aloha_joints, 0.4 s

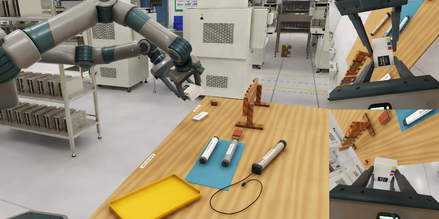R joints 116 -8 129 86 99 72 10, 771 -358 196, 50 38 -78, -85 7 -51, 78. L joints 78 -13 -65 50 -117 58 -47, 777 -310 191, 37 -60 -71, -86 7 -51, 69. Torso joints 671. Camera 5 -1340 569, 51 79 -34, 84 -55 -2
[1.364, -0.234, -1.129, 0.878, -2.050, 1.010, -0.814, 0.54, 2.019, -0.140, 2.253, 1.507, 1.728, 1.255, 0.168, 0.61, 0.671]

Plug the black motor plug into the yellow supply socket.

[1.362, -0.231, -1.128, 0.886, -2.051, 1.008, -0.812, 0.46, 2.040, -0.134, 2.239, 1.525, 1.710, 1.275, 0.163, 0.68, 0.671]
